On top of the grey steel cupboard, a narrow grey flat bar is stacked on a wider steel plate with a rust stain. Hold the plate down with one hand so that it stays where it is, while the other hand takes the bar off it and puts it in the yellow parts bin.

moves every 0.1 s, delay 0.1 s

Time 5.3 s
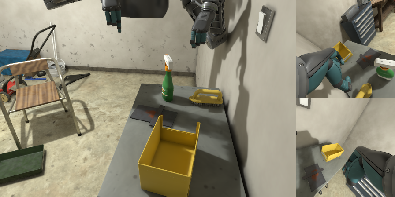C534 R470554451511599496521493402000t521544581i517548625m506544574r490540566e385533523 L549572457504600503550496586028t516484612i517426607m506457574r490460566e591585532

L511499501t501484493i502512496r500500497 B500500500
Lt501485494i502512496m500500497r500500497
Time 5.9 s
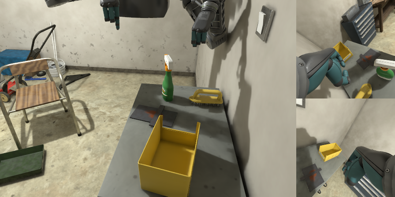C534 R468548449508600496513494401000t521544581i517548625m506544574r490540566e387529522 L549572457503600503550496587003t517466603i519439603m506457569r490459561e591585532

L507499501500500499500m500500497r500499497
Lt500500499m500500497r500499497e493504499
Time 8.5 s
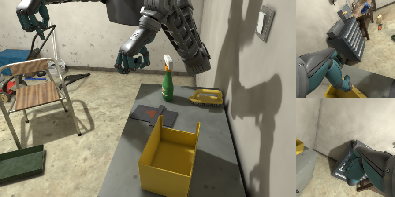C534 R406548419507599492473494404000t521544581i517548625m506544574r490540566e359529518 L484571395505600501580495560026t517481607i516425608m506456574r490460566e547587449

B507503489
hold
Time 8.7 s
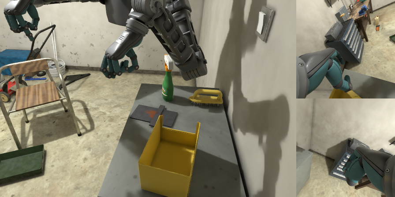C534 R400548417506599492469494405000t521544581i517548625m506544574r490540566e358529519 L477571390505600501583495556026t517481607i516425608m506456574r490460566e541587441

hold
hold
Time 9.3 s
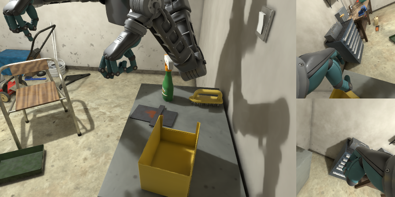C534 R400548418506600492469495405000t521544581i517548625m506544574r490540566e358529519 L476571390505600501583496556026t517481607i516425608m506456574r490460566e541588441

R500494500e500494500 L500494500e500494500
R500486500e500486500 L500486500e500486500
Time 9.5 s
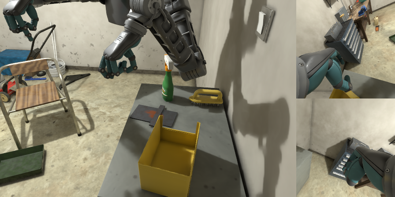C534 R400548418506600492469495405000t521544581i517548625m506544574r490540566e358529519 L476571390505600501583496556026t517481607i516425608m506456574r490460566e541588441

R500478500e500479500 L500478500e500479500
R500473500e500475499 L500473500e499475498
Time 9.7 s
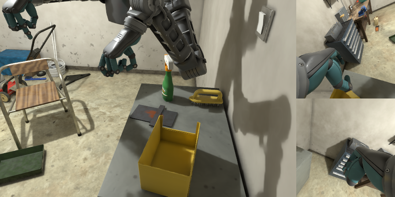C534 R400546418506600492469495405000t521544581i517548625m506544574r490540566e358526519 L476569390505600501583495556026t517481607i516425608m506456574r490460566e541585440

R500472500e501474499 L500472500e499474497
R500474500e500475500 L500474499e499476498
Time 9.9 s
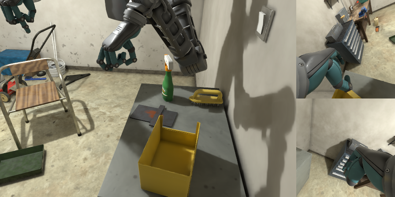C534 R400540418506600492469494405000t521544581i517548625m506544574r490540566e358521519 L476563390505600501583496556026t517481607i516425608m506456574r490460566e541580440

R500478500e500478500 L500478500e500478500
R500479500e500479500 L500479500e500478500
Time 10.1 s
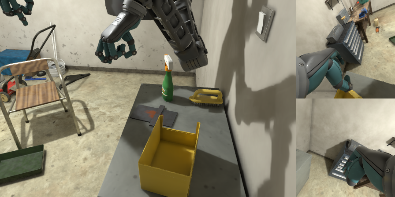C534 R400535418506600492469494405000t521544581i517548625m506544574r490540566e358516519 L476558390505600501583496556026t517481607i516425608m506456574r490460566e541575440

R500480500e500479500 L500479500e501479501
R500483500e500480501 L500482500e501480502
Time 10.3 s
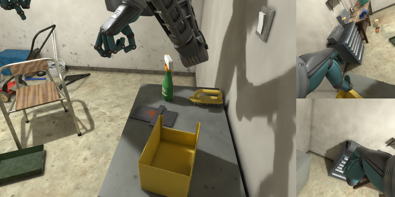C534 R400530418506600492469494405000t521544581i517548625m506544574r490540566e358512519 L476554390505600501583496556026t517481607i516425608m506456574r490460566e541571440

R500489500e499485501 L500489500e502485504
hold
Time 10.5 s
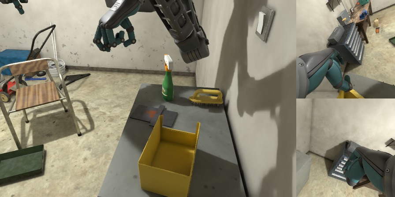C534 R400526418506600492469494405000t521544581i517548625m506544574r490540566e358508519 L476549390505600501583496556026t517481607i516425608m506456574r490460566e541566440

hold
hold
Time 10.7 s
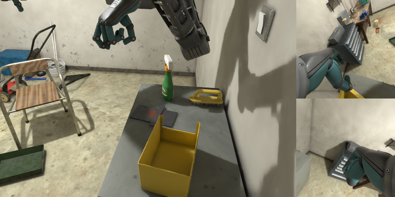C534 R400525418506600492469495405000t521544581i517548625m506544574r490540566e358506519 L476548390505600501583496556026t517481607i516425608m506456574r490460566e541564441

hold
hold
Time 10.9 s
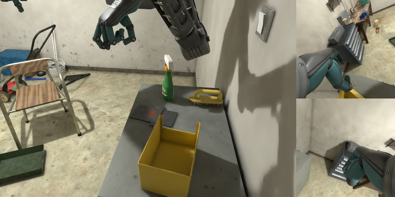C534 R400526418506600492469495405000t521544581i517548625m506544574r490540566e358506519 L476549390505600501583495556026t517481607i516425608m506456574r490460566e541565441

R502503498500499500500 L509498492500501500500e515491496
R506508496499497500500 L520498483500503500500e532482493
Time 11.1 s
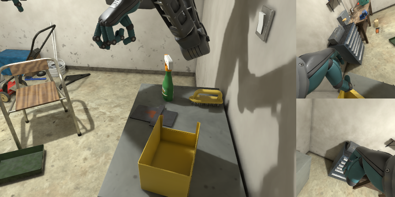C534 R400526418506600492469495405000t521544581i517548625m506544574r490540566e358506519 L476549390505600501583496556026t517481607i516425608m506456574r490460566e541565441

R515517494498495499500 L534500474500506500500e548473495
R522526494497492498500 L540506472500509501500e546476500
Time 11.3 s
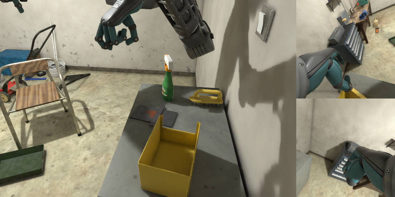C534 R401527417506599492470494405000t521544581i517548625m506544574r490540566e358507519 L480548387505600501584496554026t517481607i516425608m506456574r490460566e547561439

R530535497496490498500 L540514477500511501500e534488508
R534541500496489498500 L535523485500513501500
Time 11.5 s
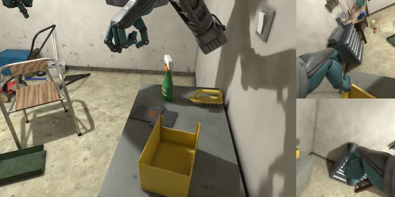C534 R405531416508599490475493403000t521544581i517548625m506544574r490540566e358510518 L488549381505600500587496549026t517481607i516425608m506456574r490460566e557556439

R537542504496489498500 L526529496500514501500
R537543506496489497500 L521533503500513501500
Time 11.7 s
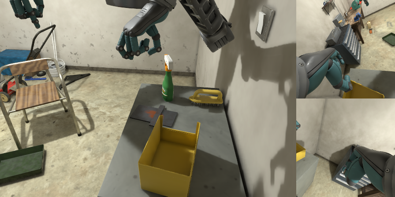C534 R412540416510599488482490402000t521544581i517548625m506544574r490540566e359515518 L495553378504600500591496541026t517481607i516425608m506456574r490460566e561556442

R537542508496489497500 L516536509500512501500
R536543510497489497500 L513538513500512501500
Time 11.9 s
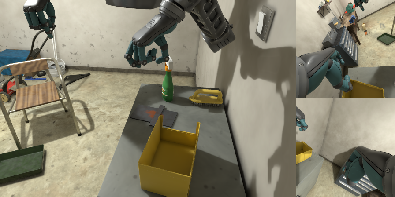C534 R420548417512598486490487401000t521544581i517548625m506544574r490540566e360520518 L499560378503600500594497533026t517481607i516425608m506456574r490460566e564558446

R536542510497489497500 L509539517501513500500
R536542511497490497500 L507539520501512500500
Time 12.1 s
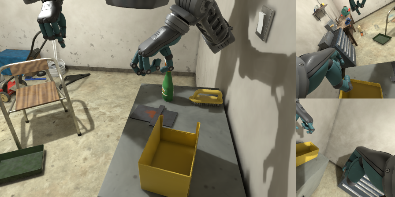C534 R427557418515598485497485401000t521544581i517548625m506544574r490540566e361525518 L502567380502600499597498525026t517481607i516425608m506456574r490460566e566561450

R536542511497490497500 L505540522500512501500
R536543512497490497500 L504541524500512501500
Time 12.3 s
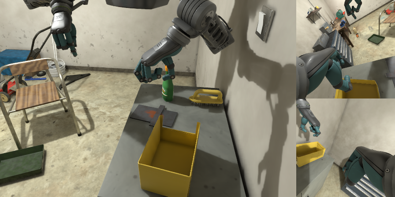C534 R434565420518597484504483401000t521544581i517548625m506544574r490540566e362530519 L503575384503600500599498516026t517481607i516425608m506456574r490460566e567563455

R535543512497490497500 L503542526500512501500
R535543513498491497500 L502541527501511500500
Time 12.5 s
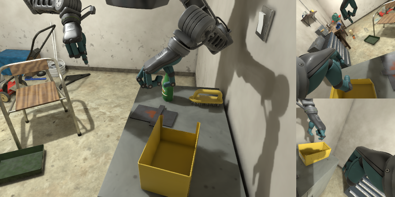C534 R442574423521596484511481402000t521544581i517548625m506544574r490540566e364535519 L504584389502600499600498508026t517481607i516425608m506456574r490460566e569566461

R534543513498491497500e515529504 L502542529501511500500e502510528
R534544513498491496500 L501542531500511500500
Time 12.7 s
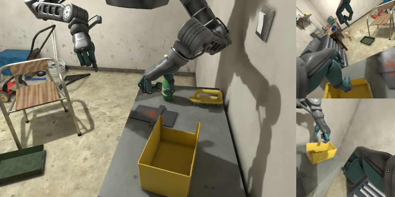C534 R449582425524596484517479404000t521544581i517548625m506544574r490540566e367540519 L505592394501600499600499500026t517481607i516425608m506456574r490460566e570568466

R533544514498491496500 L500543533500511501500
R533544514498491497500 L500543534500511501500
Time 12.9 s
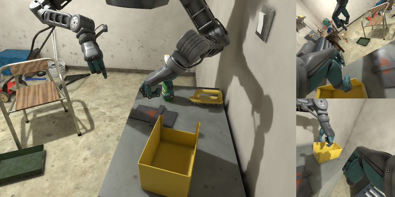C534 R456591428528595484522478405000t521544581i517548625m506544574r490540566e370546520 L505601400501600499600499492026t517481607i516425608m506456574r490460566e570570472

R531544514498491497500 L500542534501510501500
R531545514498491497500 L499542536501510501500
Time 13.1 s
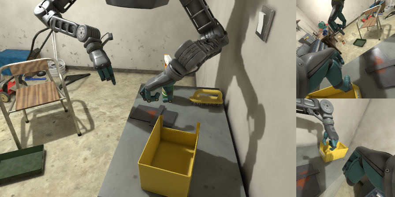C534 R463600431531594485528476407000t521544581i517548625m506544574r490540566e374551521 L505609407501600499599499484026t517481607i516425608m506456574r490460566e571571477

R529546515498492497500 L500541538500510500500
R528544514498493497500 L501540539500510500500
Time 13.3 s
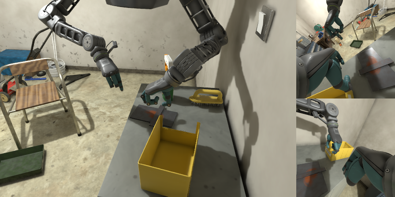C534 R469609434534593486533474409000t521544581i517548625m506544574r490540566e377556522 L505618414500600500597500478026t517481607i516425608m506456574r490460566e572571482

R524543514499493497500e522524508 L501536538500508501500
R520539513499494497500e522522509 L502532535501507501500
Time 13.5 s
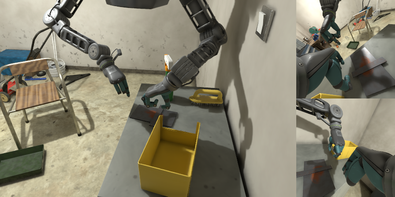C534 R475618437536592486537472411000t521544581i517548625m506544574r490540566e382560522 L505626422501600500596499471026t517481607i516425608m506456574r490460566e573571487

R516534511 L503526532
R511528509 L503520526500502500500
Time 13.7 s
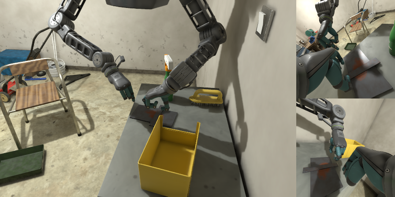C534 R479627439539591488541471413000t521544581i517548625m506544574r490540566e386565524 L505633429500600500594500466026t517481607i516425608m506456574r490460566e573571492

R507522506500499500500 L503515521500501500500e501500518
R503516504 L503510516
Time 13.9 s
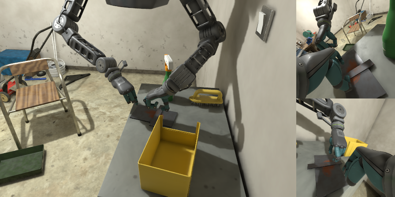C534 R482633441539591488541470414000t521544581i517548625m506544574r490540566e390568526 L506638435500600500593500464026t517481607i516425608m506456574r490460566e574571496

R500509502500500500500 L502504508
L501501503
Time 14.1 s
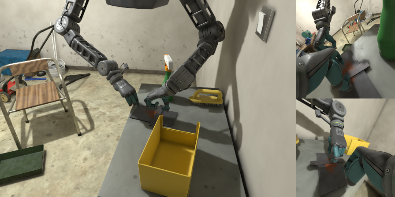C534 R483636442539591488542470414000t521544581i517548625m506544574r490540566e391569526 L507640439500600500593500464026t517481607i516425608m506456574r490460566e574571499

hold
R500500499
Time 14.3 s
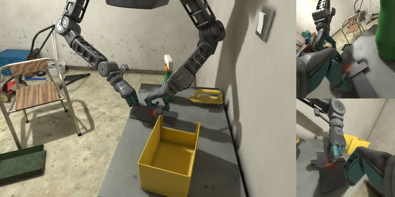C534 R483637443540591488542470414000t521544581i517548625m506544574r490540566e392569527 L507640439500600500593500464026t517481607i516425608m506456574r490460566e574571500

hold
R501502499
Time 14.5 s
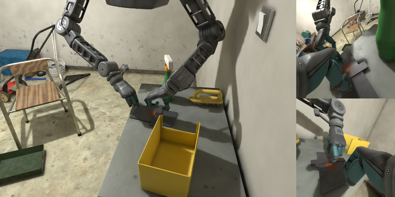C534 R483637443540591488542470414000t521544581i517548625m506544574r490540566e392570527 L507640439500600500593500464026t517481607i516425608m506456574r490460566e574571500

R501505499
R501508499
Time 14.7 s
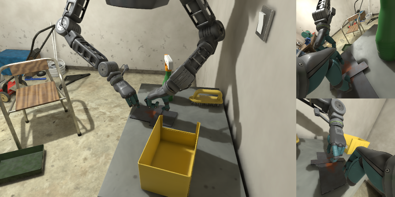C534 R483637442540591488542470414000t521544581i517548625m506544574r490540566e392570527 L507640439500600500593500464026t517481607i516425608m506456574r490460566e574571500

R502508499
R501508499
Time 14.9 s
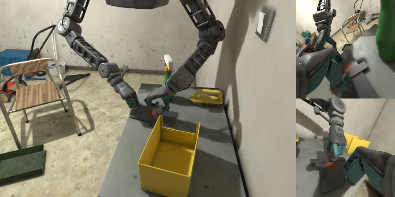C534 R483639442540591488542470414000t521544581i517548625m506544574r490540566e393570526 L507640439500600500593500464026t517481607i516425608m506456574r490460566e574571500

R501509499
R501509499
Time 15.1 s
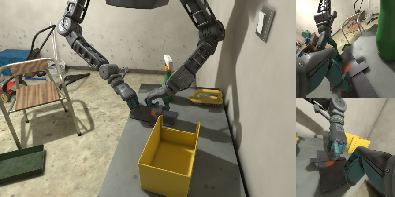C534 R484640442540591488542470414000t521544581i517548625m506544574r490540566e394570526 L507640439500600500593500464026t517481607i516425608m506456574r490460566e574571500

R501509499
R501508499
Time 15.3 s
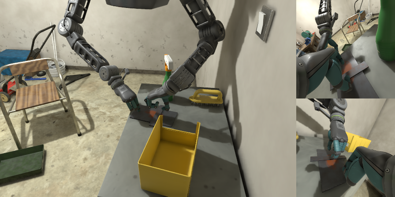C534 R484642442540591488542470414000t521544581i517548625m506544574r490540566e395571526 L507640439500600500593500464026t517481607i516425608m506456574r490460566e574571500

R500508500
R500508500
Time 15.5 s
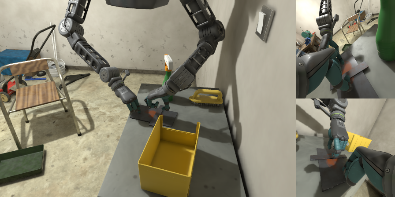C534 R484644442540591488542470414000t521544581i517548625m506544574r490540566e396571526 L507640439500600500593500464026t517481607i516425608m506456574r490460566e574571500

R500500500
hold
